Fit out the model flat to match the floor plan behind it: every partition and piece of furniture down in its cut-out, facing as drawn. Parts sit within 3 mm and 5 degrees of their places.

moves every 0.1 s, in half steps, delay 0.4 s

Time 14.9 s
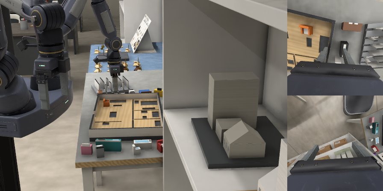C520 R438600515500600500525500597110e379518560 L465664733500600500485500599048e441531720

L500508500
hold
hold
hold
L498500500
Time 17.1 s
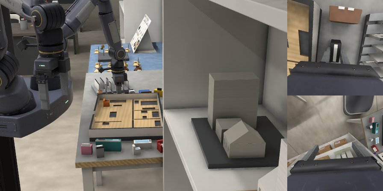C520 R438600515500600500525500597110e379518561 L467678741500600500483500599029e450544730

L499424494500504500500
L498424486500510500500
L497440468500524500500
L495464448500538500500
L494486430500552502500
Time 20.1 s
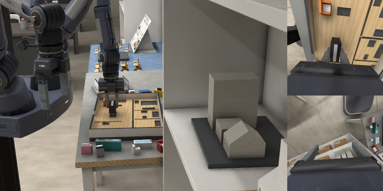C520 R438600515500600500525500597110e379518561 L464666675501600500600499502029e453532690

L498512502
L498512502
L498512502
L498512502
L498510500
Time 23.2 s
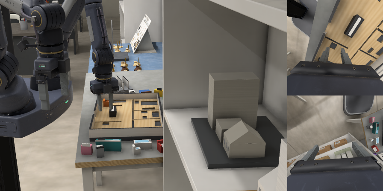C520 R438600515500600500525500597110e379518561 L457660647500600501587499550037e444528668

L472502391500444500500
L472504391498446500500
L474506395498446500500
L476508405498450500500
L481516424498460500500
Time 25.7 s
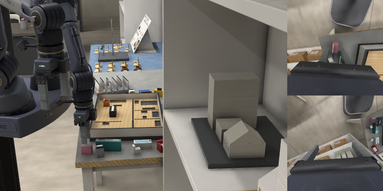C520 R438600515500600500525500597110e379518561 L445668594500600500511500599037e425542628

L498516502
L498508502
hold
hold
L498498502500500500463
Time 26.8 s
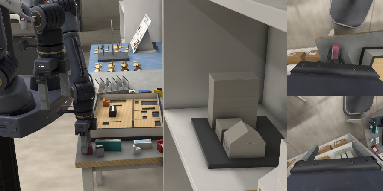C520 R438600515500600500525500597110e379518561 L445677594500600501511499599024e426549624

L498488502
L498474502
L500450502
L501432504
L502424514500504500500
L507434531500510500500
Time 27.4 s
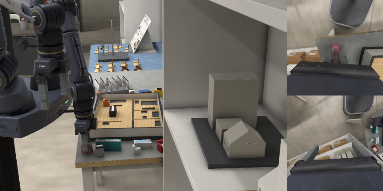C520 R438600515500600500525500597110e379518561 L445676594500600501511499599019e426547625

L520452558500518500500
L530474584500528500500
L537490601500534500500
L538498609500536500500
L539502611502538500500
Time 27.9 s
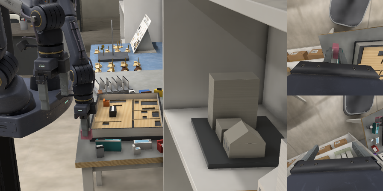C520 R438600515500600500525500597110e379518561 L446659598500600500515500599019e425534637

L539502611502538500500
L541500613500538500500
L539500613500536500500
L539502611502536500500
L539502611502538500500
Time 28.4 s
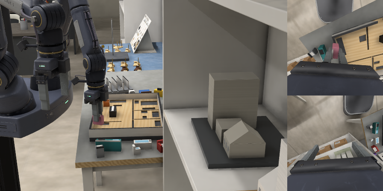C520 R438600515500600500525500597110e379518561 L456658624500600500546500589019e437529655

L541500611500538500500
L541500615500538498500
L539502613500538500500
L539502611502538500500
L543500612502538500500
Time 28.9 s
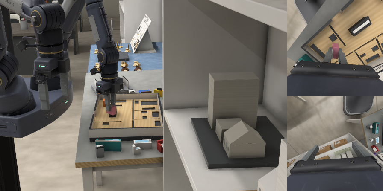C520 R438600515500600500525500597110e379518561 L466658650500600500570500571019e446527673

L540500609500536500500
L538500609500536500500
L541502611500538498500
L538504609502538498500
L535506600502534500500
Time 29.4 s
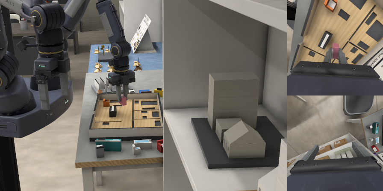C520 R438600515500600500525500597110e379518561 L478659682500600500592500540019e449530703

L530514582500528500500
L519522556500520500500
L509524531
L502518510502504498500
L500510502
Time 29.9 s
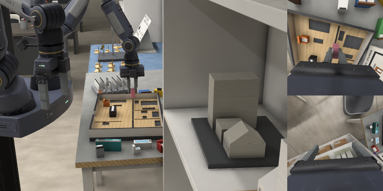C520 R438600515500600500525500597110e379518561 L488660710500600500600500509019e448536720

L498502500500500500500
hold
hold
hold
hold
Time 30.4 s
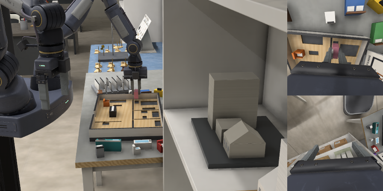C520 R438600515500600500525500597110e379518561 L490665715501600501600499502019e451539723

L498500498
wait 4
L498502498
L500510498
L500516498
L500516500498502500500
L498514500
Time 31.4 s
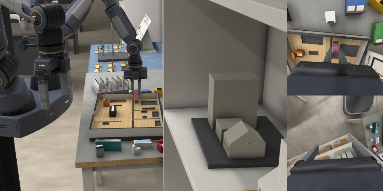C520 R438600515500600500525500597110e379518561 L490665715500600501600500502019e451539722

L498512500500500500500
L498512500
L500512500
L500512500
hold
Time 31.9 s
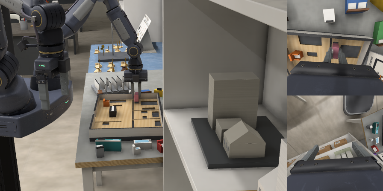C520 R438600515500600500525500597110e379518561 L490669715500600500600500501019e454542723

L498508500
hold
hold
L498498500
L498490500
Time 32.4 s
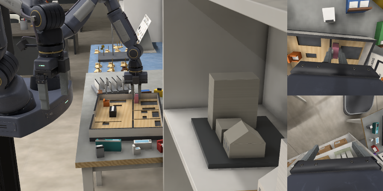C520 R438600515500600500525500597110e380518561 L490671715500600500600500501019e455543723

hold
L498492502
hold
hold
hold
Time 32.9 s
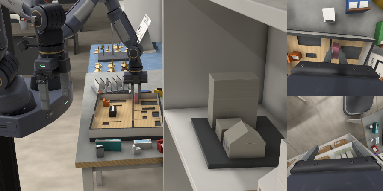C520 R439600515500600500525500597110e379518561 L490670715500600500600500502019e454542723

L500500500
L500502500
L500504500
L500506500
L500504500
L498504500
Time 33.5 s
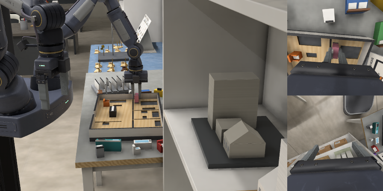C520 R438600515500600500525500597110e379518561 L491670715500600500600500502019e454542723

L498504500
L498506500
hold
hold
L500496500
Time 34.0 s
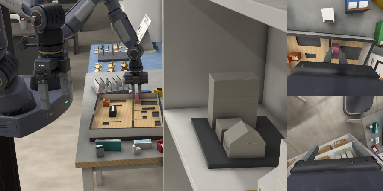C520 R438600515500600500525500597110e379518561 L491671715500600500600500502019e455543723

L500490500
L498488502
hold
hold
hold
L496502501
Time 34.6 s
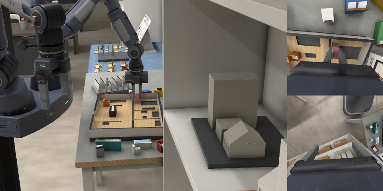C520 R439600515500600500525500597110e379518561 L491670715500600500600500501019e454543723

hold
L496504503
L498504502
L500506500
L500504500
L498504500
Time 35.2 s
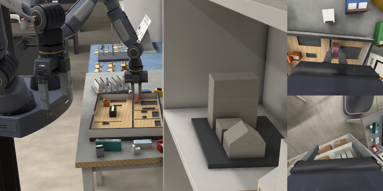C520 R438600515500600500525500597110e379518561 L490670715500600500600500502019e454542723

L498504500
hold
hold
hold
L498502500
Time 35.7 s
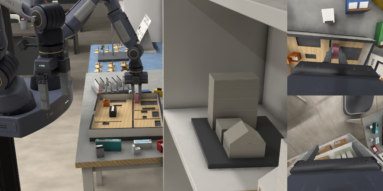C520 R438600515500600500525500597110e379518561 L491672715500600500600500502019e455544723

L498502500500500500514
L498502500500500500511
hold
hold
hold
hold
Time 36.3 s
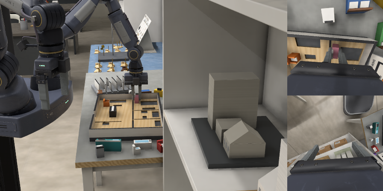C520 R438600515500600500525500597110e379518561 L491672715500600500600500502019e456544723

L498496500
L498486500
L498470500
L501450504
L502436512502498500534
L508442535508496501500
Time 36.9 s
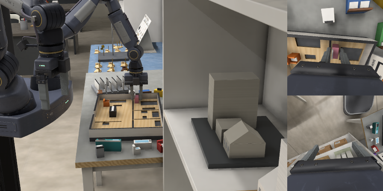C520 R438600515500600500525500597110e379518561 L490672715500600500600500502030e456544723

L514462561514494500500
L523488589520492501500
L529508611525490502500
L530518617527490502500
L529520613527488502500
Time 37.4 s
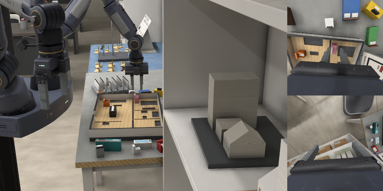C520 R438600515500600500525500597110e379518561 L492659722500600505600500504035e447536723

L524526593523490502500
L515532564516494501500
L508528533510498500500
L502520514
L500510502
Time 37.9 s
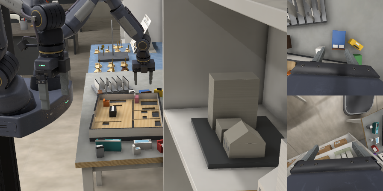C520 R439600515500600500525500597110e379518561 L500663750496596526599500513064e456545724

hold
hold
hold
L498500500
L498504500500498500500
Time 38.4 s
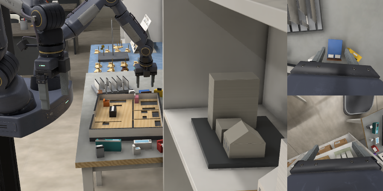C520 R438600515500600500525500597110e379518561 L501668754495595531599500514064e459549724

L496516501
L496528501
L496538501500498498500
L498538500
L498530500
L498520500500500500460
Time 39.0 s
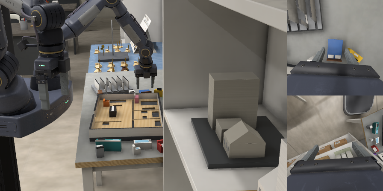C520 R438600515500600500525500597110e379518561 L501672755495595530599500515064e461551724

L498508500500500500460
L500502500500500500460
L500498498
L498498498500500500490
L498498498500500500490
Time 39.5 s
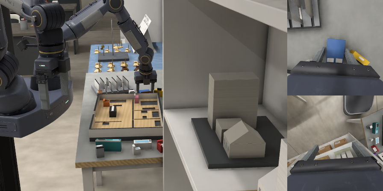C520 R439600515500600500525500597110e379518561 L501679755495595530599500516064e464556724

L498496500500500500490
L498488500
L498476500
L498454500
L498434498
L499422496500496500500
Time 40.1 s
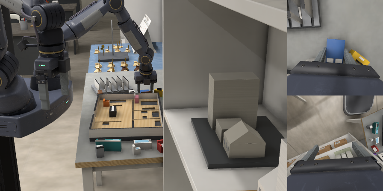C520 R439600515500600500525500597110e379518561 L501678755495595530599500516055e464556724

L498424490500490500500
L500438476500478500500
L500458462500464500500
L502476449500450500500
L504486439500440500500
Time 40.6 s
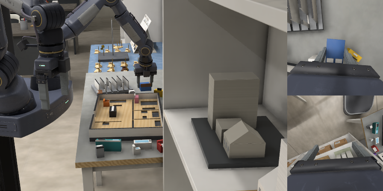C520 R438600515500600500525500597110e379518561 L501664754495595530598500518055e457545723

L503494433500438500500
L503494431500436500500
L503494433500436500500
L505494432500436500500
L505494430498436500500
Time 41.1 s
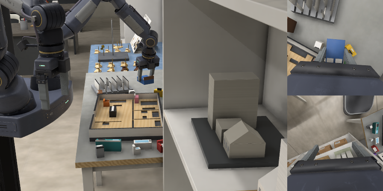C520 R439600515500600500525500597110e379518561 L502656742484595526583499555055e459543715

L505494430498436500500
L505496432500438500500
L504500439500444500500
L504510453500456500500
L503518469498470500500
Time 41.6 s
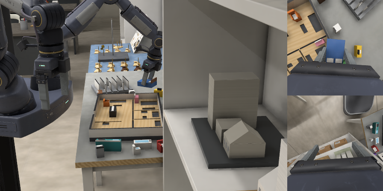C520 R439600515500600500525500597110e379518561 L503655724472595512539500592055e463545709

L499522482498482500500
L499516494
L498508500
hold
hold
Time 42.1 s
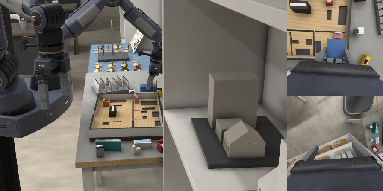C520 R438600515500600500525500597110e379518561 L505657711469595500499500600055e466548705

hold
L498504500
L498514500
L498534502
L498550502
L498548500
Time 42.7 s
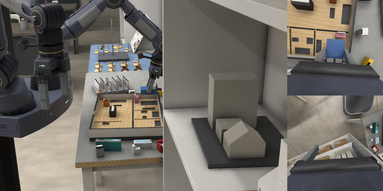C520 R438600515500600500525500597110e379518561 L505659711469595499498500600055e467549705

L500536500502500498500
L500524500
L498516500
L498512500
L498510500
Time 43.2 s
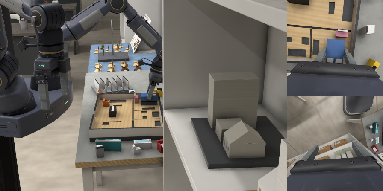C520 R439600515500600500525500597110e379518561 L505668711469595499498500600055e470554706

hold
hold
hold
L498500500
L498504500500500500514
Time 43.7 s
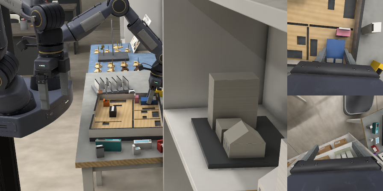C520 R438600515500600500525500597110e379518561 L505673711470595500498499600055e472557705

L498504500500500500511
hold
hold
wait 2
L498496500
L498486500
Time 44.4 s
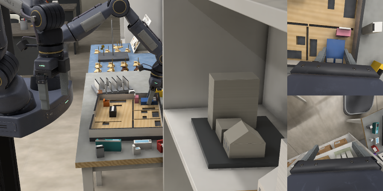C520 R438600515500600500525500597110e379518561 L505674711469595500498500600062e473558705

L498470500
L498448500
L497432505500498498500
L488432516500488498500
L481444534499476496460
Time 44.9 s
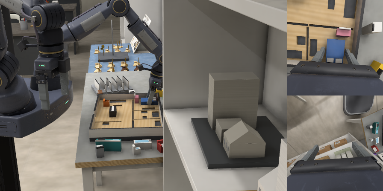C520 R439600515500600500525500597110e379518561 L505672711469595500498499600066e471556705

L469464556501460494460
L462484573501446492460
L455498583503438491460
L454502589504434489472
L452502591506432489500
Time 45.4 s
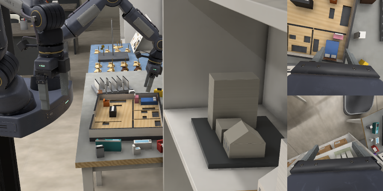C520 R438600515500600500525500597110e379518561 L501657717473596495481499598060e463545709

L454500591507434491500
L453502595507434493500
L452502591509436492500
L451502593511434494500
L453500593510434496500
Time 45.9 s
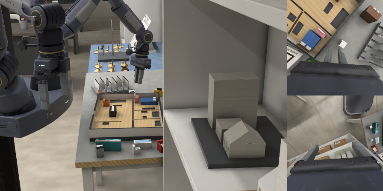C520 R438600515500600500525500597110e379518561 L490657740487598487430500571018e453540720

L453502595510434496500
L451502595512434498500
L451504593512436500500
L453506585510440500500
L462516565508454501500
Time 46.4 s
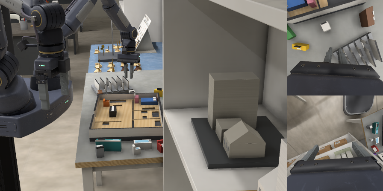C520 R438600515500600500525500597110e379518561 L479658762498600491403500525018e449540727

L473522547506468501500
L486524527504482499500
L493518509
L496508501
L498502498
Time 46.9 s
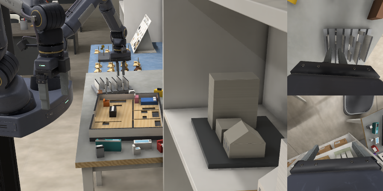C520 R438600515500600500525500597110e379518560 L467661784500600499404500472018e449546734

hold
hold
hold
hold
L498500498
L498504498
